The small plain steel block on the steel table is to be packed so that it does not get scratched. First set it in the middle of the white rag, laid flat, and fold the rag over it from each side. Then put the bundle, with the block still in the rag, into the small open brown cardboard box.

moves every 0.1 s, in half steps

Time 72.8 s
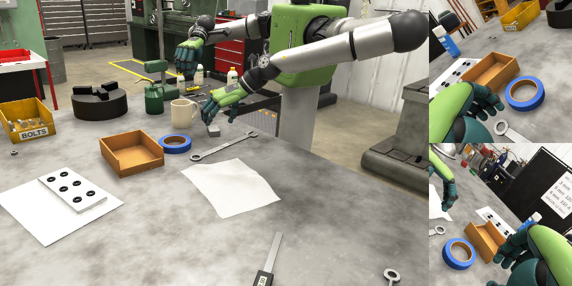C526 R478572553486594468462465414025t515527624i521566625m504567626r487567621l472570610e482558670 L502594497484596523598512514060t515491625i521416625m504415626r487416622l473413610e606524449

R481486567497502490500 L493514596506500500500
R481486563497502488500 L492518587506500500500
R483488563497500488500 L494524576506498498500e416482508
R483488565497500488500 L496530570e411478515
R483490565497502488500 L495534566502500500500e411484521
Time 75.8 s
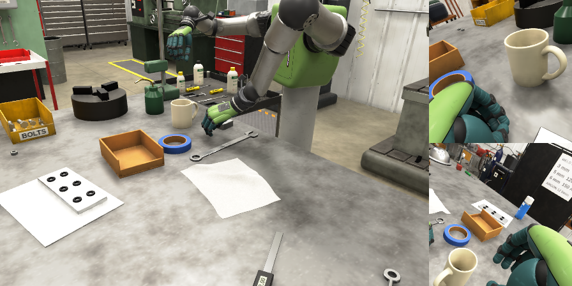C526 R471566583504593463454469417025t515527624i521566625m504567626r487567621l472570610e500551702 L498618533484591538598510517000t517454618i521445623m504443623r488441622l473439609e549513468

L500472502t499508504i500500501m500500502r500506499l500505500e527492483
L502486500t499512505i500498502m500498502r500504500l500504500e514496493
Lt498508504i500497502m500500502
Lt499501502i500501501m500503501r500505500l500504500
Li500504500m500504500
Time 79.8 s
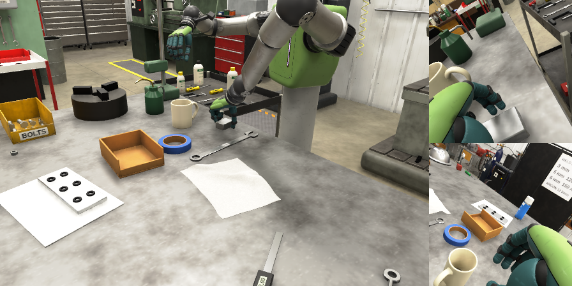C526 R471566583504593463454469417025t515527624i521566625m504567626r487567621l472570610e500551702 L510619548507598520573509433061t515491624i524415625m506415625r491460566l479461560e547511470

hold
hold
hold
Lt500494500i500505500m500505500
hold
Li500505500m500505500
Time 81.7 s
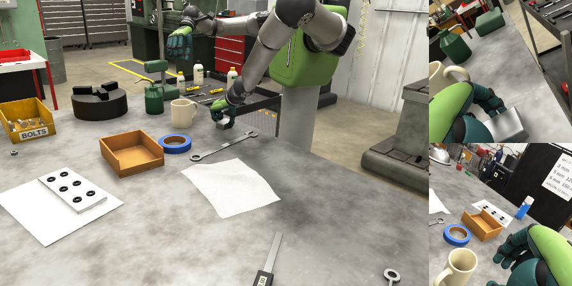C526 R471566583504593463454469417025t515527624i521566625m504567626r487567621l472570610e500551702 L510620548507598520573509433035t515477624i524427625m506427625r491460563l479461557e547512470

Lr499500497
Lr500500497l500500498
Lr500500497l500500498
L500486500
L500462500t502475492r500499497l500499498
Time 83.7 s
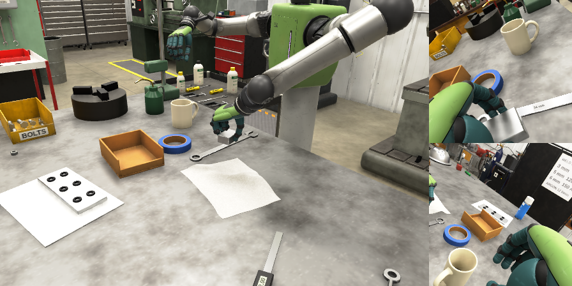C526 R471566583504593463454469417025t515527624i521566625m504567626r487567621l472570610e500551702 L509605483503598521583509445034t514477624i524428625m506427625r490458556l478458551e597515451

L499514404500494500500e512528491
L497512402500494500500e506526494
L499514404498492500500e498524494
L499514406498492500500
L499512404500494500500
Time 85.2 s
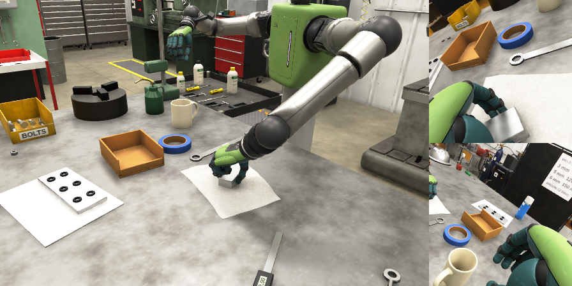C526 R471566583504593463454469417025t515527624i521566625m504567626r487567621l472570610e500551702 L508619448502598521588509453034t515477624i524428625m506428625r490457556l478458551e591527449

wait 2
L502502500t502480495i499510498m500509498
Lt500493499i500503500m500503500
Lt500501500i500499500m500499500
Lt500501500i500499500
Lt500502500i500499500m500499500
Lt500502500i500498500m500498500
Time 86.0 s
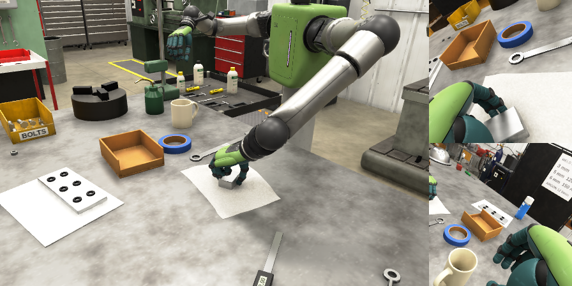C526 R471566583504593463454469417025t515527624i521566625m504567626r487567621l472570610e500551702 L508619448502598521588509453039t516479624i524425626m507426626r490457556l478458551e590526449

Lt500506500i500495500m500495500r500501501l500501501
L500500500t500507500i500493500m500493500r500500503
Li500496500m500496500r500502506l501502505
Lr500501503l501501504
Lr500503504
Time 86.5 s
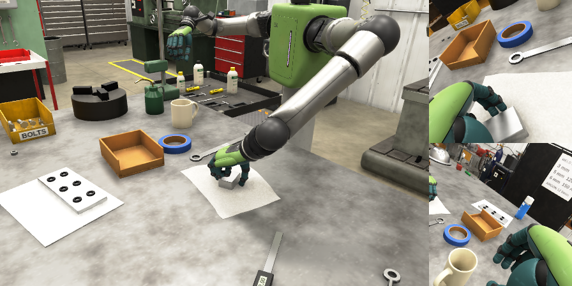C526 R471566583504593463454469417025t515527624i521566625m504567626r487567621l472570610e500551702 L508619448502598521588509453052t516487624i524419626m507419626r490459561l478460555e590526449

Lr500502504l500500502
Lt499500500
Ll500500502
Lr500499501
L500496500t500498500i499503500m500502500r500499501l501500503
L500472500t501492499i499504499m499504499l501500501
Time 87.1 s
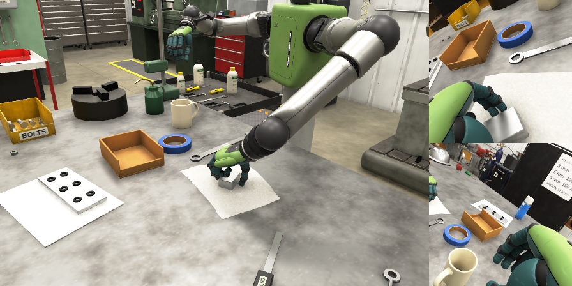C526 R471566583504593463454469417025t515527624i521566625m504567626r487567621l472570610e500551702 L508619448502598521588509453051t515486624i524420626m507420626r490460565l478461558e590526449

L500448500t500498500i500502500m500502500r500500501l501500501
L506448496498494500500
L513460489498486498500m500499500
L519474485496478498500
L521484483494470496500
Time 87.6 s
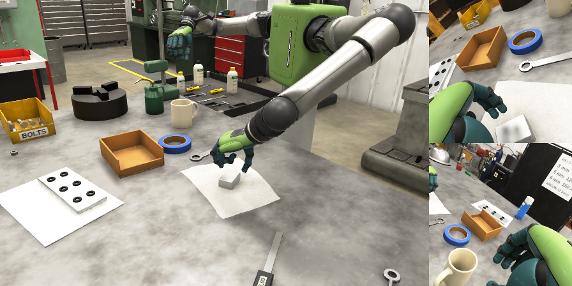C526 R471566583504593463454469417025t515527624i521566625m504567626r487567621l472570610e500551702 L511608445500598519592507462047t515484625i524422626m506422625r490460566l479461559e599520450

L523488483494466496500
L525490481494466498500
L527494479494468496500
L525494479492468496500
L525496479492466496500
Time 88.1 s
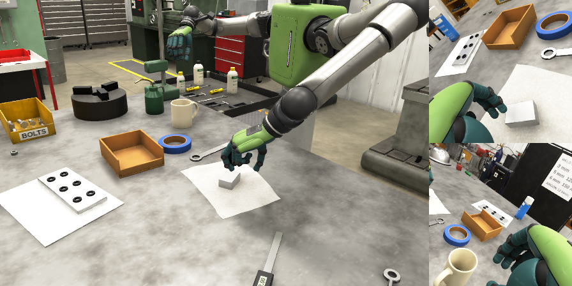C526 R471566583504593463454469417025t515527624i521566625m504567626r487567621l472570610e500551702 L517605439498599512600503492048t515484625i524422626m506421625r490460566l479461559e608512453

L525500479492466496500
L527506477494466496500
L527512477494468496500
L529516476492466496500
L527520479492466496500
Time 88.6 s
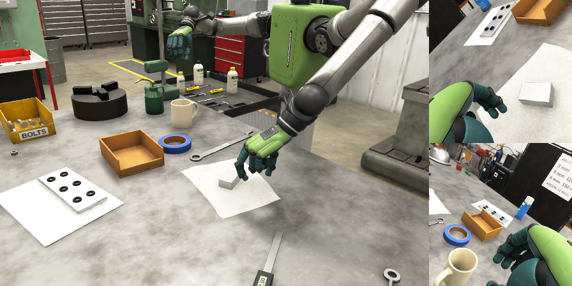C526 R471566583504593463454469417025t515527624i521566625m504567626r487567621l472570610e500551702 L525607433497600505597502524048t515484625i524422626m506421625r490460566l479461559e606501457

L527522479492466496500
L525522479492470496500
L515514487496482498500
hold
hold
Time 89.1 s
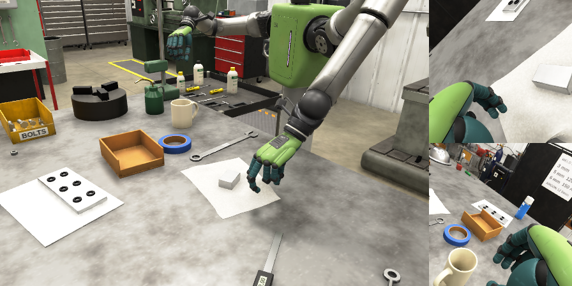C526 R471566583504593463454469417025t515527624i521566625m504567626r487567621l472570610e500551702 L530611428498600500590502544048t515484625i524422626m506421625r490460566l479461559e601498458

hold
hold
hold
L498528494500496500500
L497554488500492500500
L497554488
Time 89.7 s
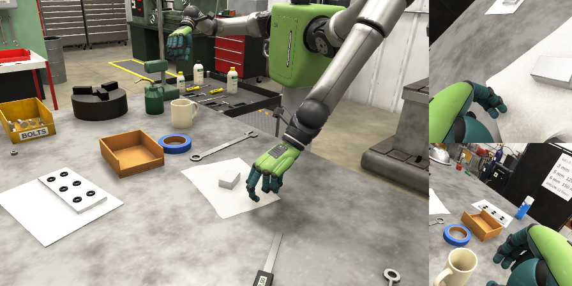C526 R471566583504593463454469417025t515527624i521566625m504567626r487567621l472570610e500551702 L529619427499600500588501547048t515484625i524422626m506421625r490460566l479461559e599502456

L500536496
L500518500
hold
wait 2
Lt501496500i500503500m500502500
L502518500t501494500i500505500m500505500
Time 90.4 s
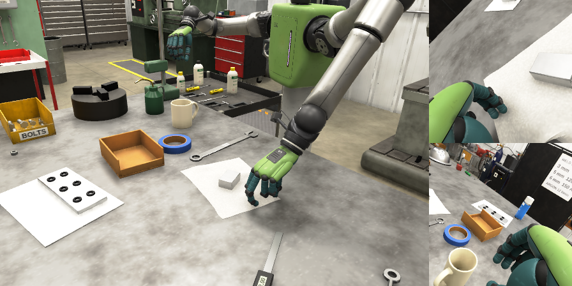C526 R471566584504593463454469417025t515527624i521566625m504567626r487567621l472570610e500551702 L529620427499600499588501547049t514486624i524423626m506422625r490460566l479461559e597504455

Li500505500
L502518500t501499500i500506500m500505500
Li500506500m500505500
L502518500i500505500
Li500505500m500504500
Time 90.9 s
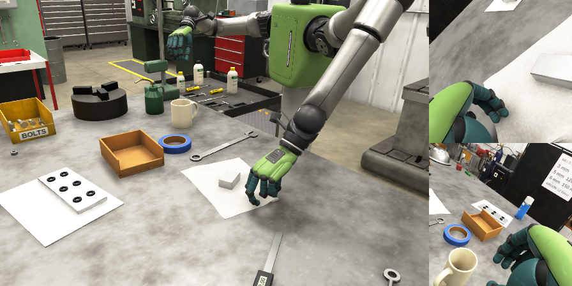C526 R471566584504593463454469417025t515527624i521566625m504567626r487567621l472570610e500551702 L528620426499600499588502547042t514488624i524430625m506430625r490460566l479461559e597505455

L504516500t501498500i500505500m500504500
L502516500i500505500m500504500
Li500505500m500504500
L502516500i500505500m500504500
L502516498i500505500m500504500
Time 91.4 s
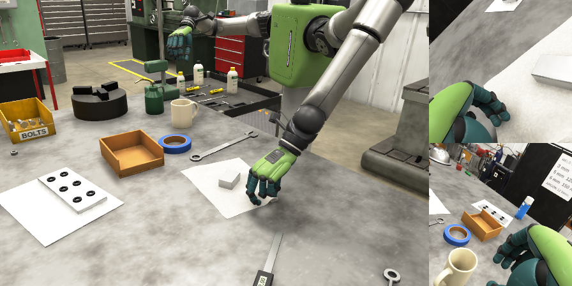C526 R471566584504593463454469417025t515527624i521566625m504567626r487567621l472570610e500551702 L527620426498600499588502547037t514489624i524437625m506436625r490460566l479461559e597505455

Li500505500m500504500
L504516500i500505500m500504500
Li500505500m500504500
L502518500m500504500
Li499500500m500504501
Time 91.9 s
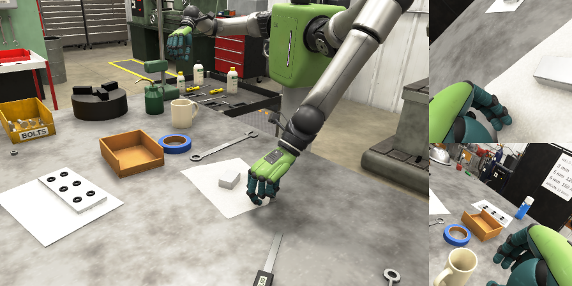C526 R471566584504593463454469417025t515527624i521566625m504567626r487567621l472570610e500551702 L526620425498600499588502547031t515489624i524444625m506443625r490460566l479461559e596505455

Lm500504500
L504518500m500505500
Lm500505500
L504516500m500505500
Lm500505500
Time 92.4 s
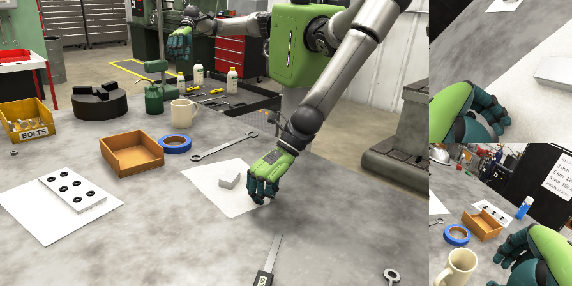C526 R471566584504593463454469417025t515527624i521566625m504567626r487567621l472570610e500551702 L526620425499600499588502547028t515490624i523444625m506450625r490460566l479461559e596505455

Lt501488500i500502500m500502499r500500499
Lt501481498i499505498m499504497r500500497l500500498
Lt501475497i499508497m499506496
Lt501479497i499508497m499506497r500500497l501500497
Lt501487498r500500497
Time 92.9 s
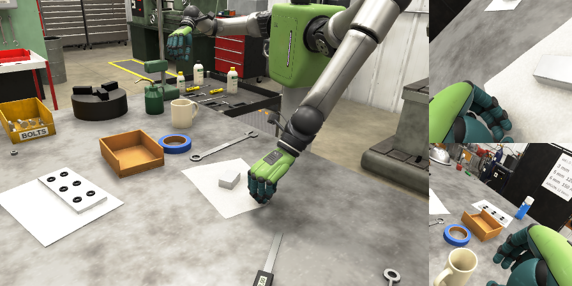C526 R471566584504593463454469417025t515527624i521566625m504567626r487567621l472570610e500551702 L526620425499600500588501547001t515470622i522452622m505456622r490460563l479460557e595505455

Lt501491499i500504500m500505499r500500497l501500498
Lm500506498r500500497l500500498
Lt501490498i499504500r500500497l500500498
Lt501488497i499505499l500500498
Lt501487497i499505499r500499498l500499498
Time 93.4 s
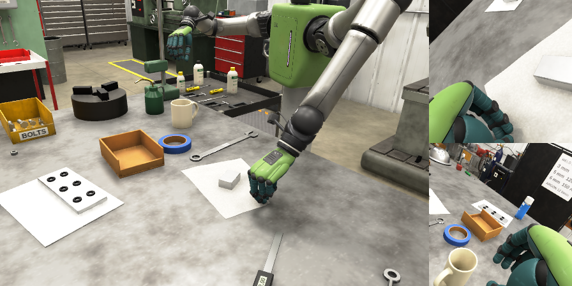C526 R471566584504593463454469417025t515527624i521566625m504567626r487567621l472570610e500551702 L526620425499600499588502547000t516469623i522455624m506457623r490460559l479460553e596505455

Li499505498r500499498l500499498
Li498506498
Lt501487496r500499499l500499499
hold
L500502504498500496500r499499499
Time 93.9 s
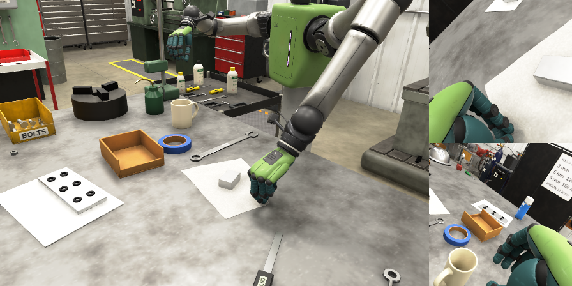C526 R471566584504593463454469417025t515527624i521566625m504567626r487567621l472570610e500551702 L526620425499600499588502547000t516469623i523456623m506457623r490459557l478459551e596505455

L496486506493500490500r499499499
L492470506491500488500t501487497r500499499
L492462506491500488500r500498499
L494472504494500492500e452458533
Lt501489497e473480517
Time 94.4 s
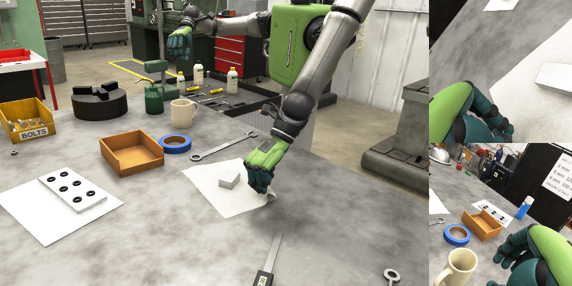C526 R471566583504593463454469417025t515527624i521566625m504567626r487567621l472570610e500551702 L525614426507599493588497547000t515465623i523457623m506459622r490457556l478458551e583494462

L500496500500500498500
hold
Li498503499m500500499
Lt501491497i499500499m500498499l500499499
Lt500498500i500497501m500496501r500499498
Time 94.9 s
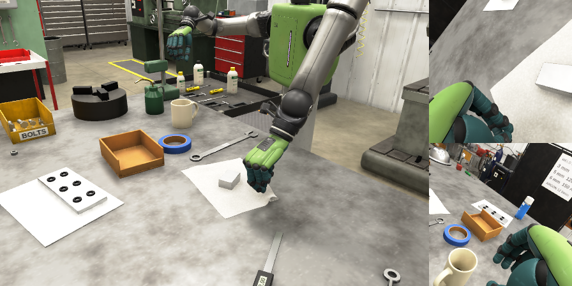C526 R471566583504593463454469417025t515527624i521566625m504567626r487567621l472570610e500551702 L525613426508599493588496547000t515463622i522455624m506457622r490457556l478458551e582493463

Lt500503501i501494502m500495502
Lt499514503i504479505m501487504r500505506l501502501
Lt499530504i503460504m501468507r500505535l504508518
Lt500541500i498454499m499451502r497472563l502497545
Lt501532498m497454498r496435557l495461555
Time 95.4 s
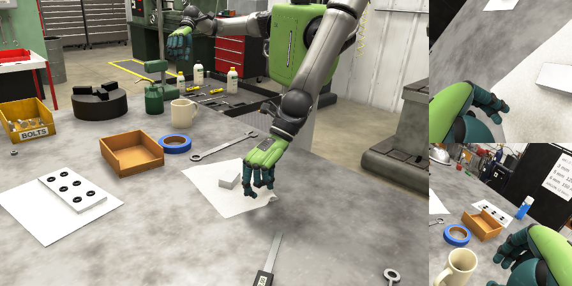C526 R471566583504593463454469417025t515527624i521566625m504567626r487567621l472570610e500551702 L525613426508599493588496547059t515492627i526414629m507422630r490460594l480467573e582493463

Li496483496r497440529l492430531
Lt500509498i498491497r501468503l494447506
Lm500497499r501486497l496473493
hold
L502502500500500502500t500494501i500509501m500505500r500503499l499510504
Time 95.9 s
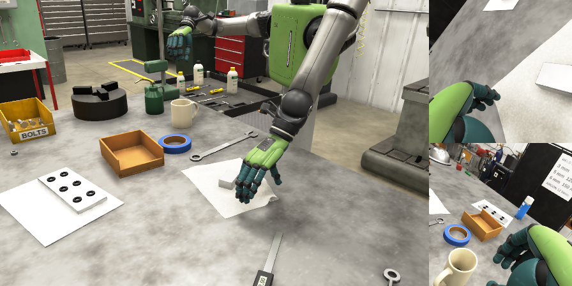C526 R471566583504593463454469417025t515527624i521566625m504567626r487567621l472570610e500551702 L525613426508599493588496547096t515512623i521395624m504394626r488395622l473398603e582493463

L504506500502500504500t500489501i500515501m500511500r500512500l500507503
L506510500504500506500t500486501i500514501m500511500r500512500l500505502
L506510498506500508500t500488500i500512500m500511500r500512500l500504502
L506508498504500508500t500488500i500511500m500512500r500512500l500510503
L506510500504500508500t500490500i500504500m500512500r500506500l500511502
